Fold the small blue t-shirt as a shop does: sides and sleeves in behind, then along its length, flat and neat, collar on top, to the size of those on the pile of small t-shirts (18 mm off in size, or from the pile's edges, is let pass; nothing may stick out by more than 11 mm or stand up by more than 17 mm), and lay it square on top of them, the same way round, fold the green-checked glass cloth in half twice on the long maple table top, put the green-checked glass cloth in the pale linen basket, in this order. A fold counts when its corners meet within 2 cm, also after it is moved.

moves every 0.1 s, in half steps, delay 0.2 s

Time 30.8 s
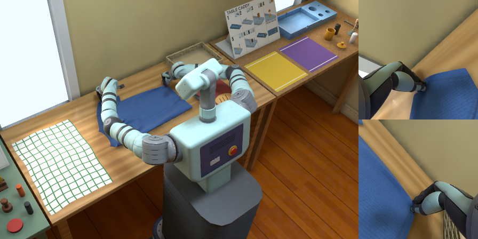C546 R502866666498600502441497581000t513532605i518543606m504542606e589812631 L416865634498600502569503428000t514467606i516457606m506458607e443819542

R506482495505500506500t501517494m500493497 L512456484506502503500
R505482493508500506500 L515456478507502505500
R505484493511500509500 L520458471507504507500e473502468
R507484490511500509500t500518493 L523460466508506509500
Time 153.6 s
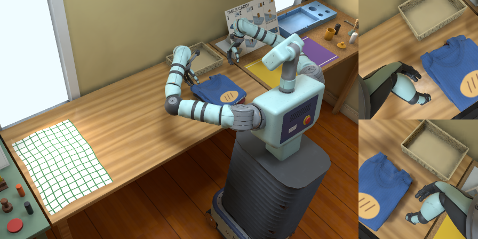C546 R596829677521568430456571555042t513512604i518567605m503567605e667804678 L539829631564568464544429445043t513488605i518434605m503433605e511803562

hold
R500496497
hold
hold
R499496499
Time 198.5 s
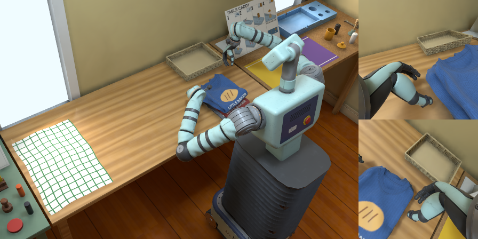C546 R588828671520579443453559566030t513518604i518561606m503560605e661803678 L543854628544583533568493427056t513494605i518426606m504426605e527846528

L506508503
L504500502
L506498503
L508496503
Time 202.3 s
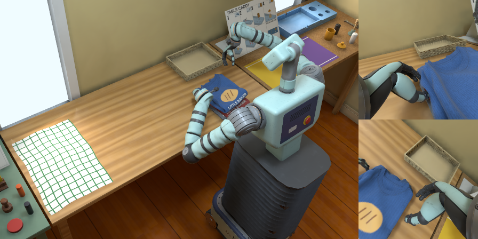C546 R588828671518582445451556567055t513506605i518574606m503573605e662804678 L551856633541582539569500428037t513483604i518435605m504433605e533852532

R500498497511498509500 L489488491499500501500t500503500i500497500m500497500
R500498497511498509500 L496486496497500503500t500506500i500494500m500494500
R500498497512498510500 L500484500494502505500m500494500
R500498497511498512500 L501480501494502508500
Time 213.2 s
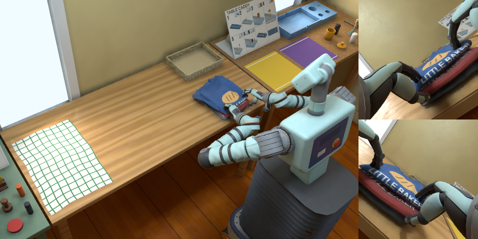C546 R611856630453585524444450566047t513507605i518566605m504566606e715850620 L585856606480581555554557437037t513486605i518436605m503438605e550843519

R502488496512502510500t500501500i500499500m500499500 L503488497508498509500t500501500
R501494499514502509500t500500501 L503490497508500509500e497496506
R501496499512500508500i500502501 L500492497508500509500e494494505
R501496499511500509500t500501500i500501500 L500494497508500509500e497498503
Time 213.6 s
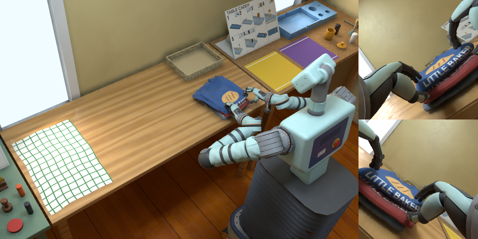C546 R611852629447579532448440561036t513515604i518562605m504564605e717851618 L586853606474576560550564441036t513484605i518436605m503437605e551843519

R501496499512502510500m500499500 L503494497508498509500
R501498499512502510500e506500497 L503494497508498509500
R500498500512500510500 L501496499510500507500
R499498499511500509500 L500498497510500507500
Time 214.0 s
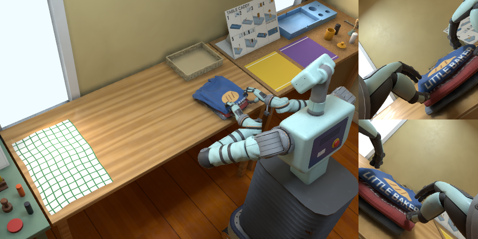C546 R611852630442571540453431556037t513514605i518564605m504565605e718853617 L586852606469570564546570446037t513485605i518436605m503436605e550843520

R499498499508500506500 L500498497505500506500
R500496500506500503500 L501498499504500504500
R501498499
R501498499501500501500
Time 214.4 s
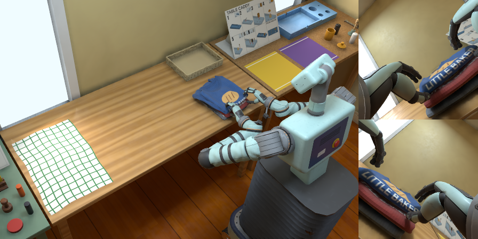C546 R611851630438564545458424550037t513515604i518564605m504564605e719853616 L585851606465564568542576450037t513485605i518436605m503436605e550843519

L500496497
hold
Rt500504500i500496500m500496500 Lt500496500i500504500m500503501
R499500501t500505500i500495500m500495500 L500500500t500495500i500505500m500504501
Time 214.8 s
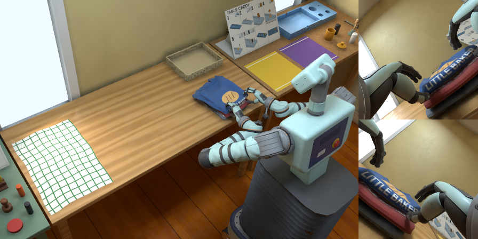C546 R611851630438563546458423549037t513515604i518564605m504564605e720853616 L586851606464563569542577451037t513485605i518436605m503436605e550844519

R497502503m500495500 L499502501t500495500i500505500m500505500
R497502503t500504500i500496500m500495500 L497502503t500495500i500505500m500506500
R497500503t500504500i500496500m500495500 L497502503t500495500i500506500m500506500
R497500503t500504500i500496500m500495500 L497502503t500495500i500506500m500505500
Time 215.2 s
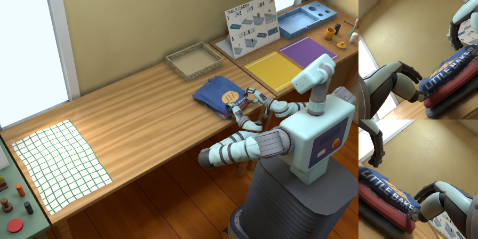C546 R610852631438563546458423549029t513518604i518560605m504559605e720853616 L585852606464563569542577451029t513482605i518440605m503440606e550844519

R497502503t500504500i500496500m500495500 L499502501t500495500i500506500m500506500
R497502503t500504500i500496500m500495500 L499502501t500495500i500506500m500506500
R497502503t500504500i500495500m500495500 L498502504t500495500i500506500m500506500
R497500503t500504500i500495500m500495500 L497500503t500495500i500506500m500506500
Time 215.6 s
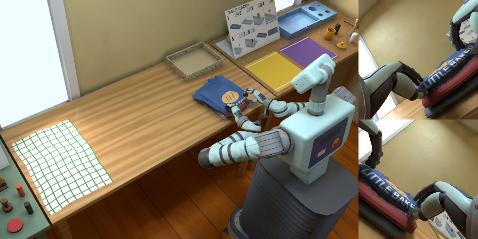C546 R609853632438563546458423549019t513523604i518555605m504554605e719853616 L584853607464563569542577451017t513476605i518447606m503446606e550843520

R497500503t500505500i500495500m500495500 L499500501t500495500i500506500m500506500
R497502503t500505500i500495500m500495500 L499502501t500494500i500506500m500506500
R499502501t500505500i500495500m500494500 L497502503t500494500i500507499m500506500e497492506
R500500500t500506500i500494500m500494500 L499500501t500493499i500507498m500507499
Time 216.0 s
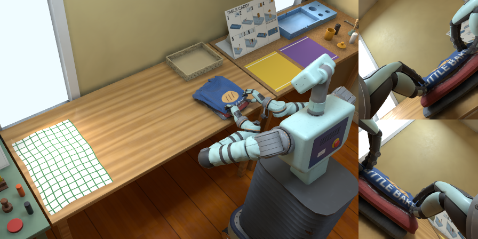C546 R609854633438563546458423549009t513527605i518550605m504548606e718853616 L584854608464563569542577451005t513471605i518453606m503453606e550843520

R500498500t500507499i500493499m500494499 Lt500492499
Rt500508499i500492498m500493498 Lt500492498m500504498
Rt500508499i500493498m500494498 Lt501487496i499505498m501506497
Rt500507498i499497499m500496498 Lt501483494i499508497m501508496
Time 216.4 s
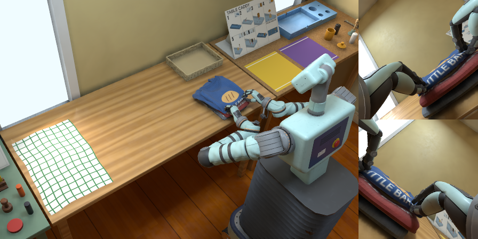C546 R608854633438563546458423549002t513530605i518545606m504544607e718853616 L584854608464563569542577451000t513469606i518460605m503458607e550842520

Rt501513496i499494498m500494497 Lt502483494m501509496
Rt501518494i498490496m500492496 Lt502483494
hold
Rm501492496
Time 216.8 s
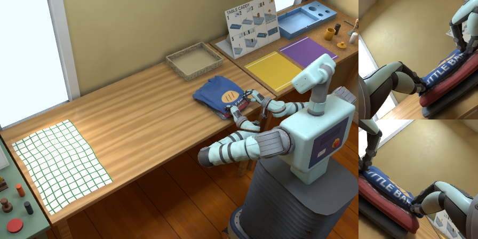C546 R608854633438563546458423549000t513531606i518542606m503543607e718853616 L584854608464563569542577451000t512466605i520463604m503457607e550842520

Rt502517494
L500498500
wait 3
R501496499499500499500t502515495i500492497m502494497 L500496497499500499500t502486495i497504498m501507496
R503494497497500497500t501504498i501502500m501504499 L502494496497500497500t501498498i498495501m500497498
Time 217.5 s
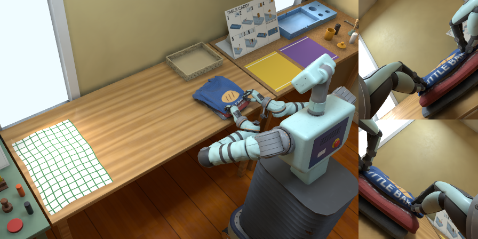C546 R608854633438563546458423549000t512532606i517542605m502542607e718853616 L584854608464563569542577451000t512466605i520463604m503457607e550842520

R505490493494500497500t501490499i501514501m501513500 L503490494493500495500t500512499i499483502m500486498
R506486492492500494500t500484499i500520500m500522500 L506486492492500494500t501515500i499477501m500482498
R506484492492500491500t500483500i500519499m500517500 L507484490493500493500t500519500m500484499
R506484492492500491500t500490500m500510499 L506484492490498493500t500511500i499487500
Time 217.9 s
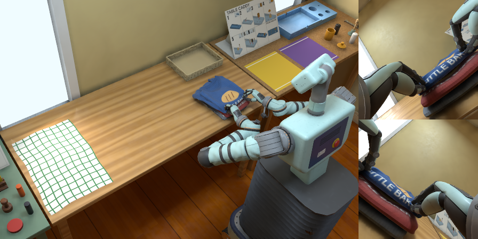C546 R609853632439566544457426551007t513529605i518548607m503549606e718853616 L584853608466567566544574448006t512470604i519454605m503449606e550842520

R505486493489500491500i500504500m500502499 L503486494489500491500i499495500m500497500
R502488496488500490500i500501500 L503488497489500491500
R499490499489500491500 L501490499491500490500e498496507
R500492500489500491500 L500492500491500490500
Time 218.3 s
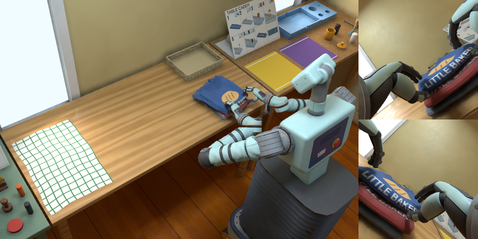C546 R610851631444573538452433557034t513516605i518563605m503563606e717852618 L585851606471574561548567443034t513484605i518437606m503437605e550843520

R500492500488500490500 L499492501489500491500
R500492500489500491500e484492512 L499492501488500490500
R500492500489500491500e484492512 L500492500489500488500
R500492500489500491500e483494511 L501492501491500490500
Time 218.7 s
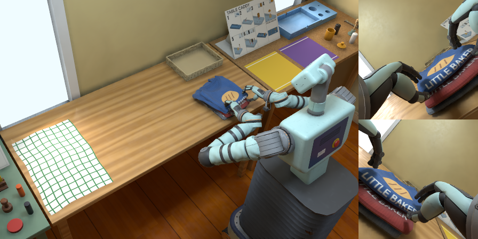C546 R610850631450580531447443562035t513515605i518563605m503562606e714851619 L585850606477581554553557438034t513484605i518437606m503437605e551843521

R497492500489500491500e481494509 L500492503489500491500
R497494500488500490500 L499494501489500491500
R500494500488500490500 L499494501491500490500
R500494500489500491500 L500494500491500490500
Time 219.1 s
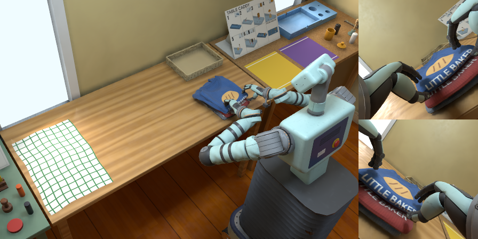C546 R610849631455586524443452567035t513515605i518563605m503562606e711850621 L585849607483587547557547433034t513484605i518437606m503437605e551843523

R499494501489500491500 L500494500489500491500
R500494500489500491500 L500494503489500491500
R500494500489500491500 L500496503489500488500
R500496500488500490500 L500496500491500490500e498494510
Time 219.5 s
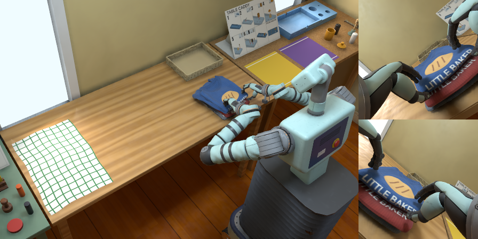C546 R609849631462591516440463571035t513515605i518563605m503562606e707849623 L585849607490591540560537430034t513484605i518437606m503437605e553844524

R500496500488500490500 L500496500489502491500
R499496499489500491500 L500496500489502491500
R499504499490500493500 L500504500491500490500
R500514500492498491500 L500514500491500490500
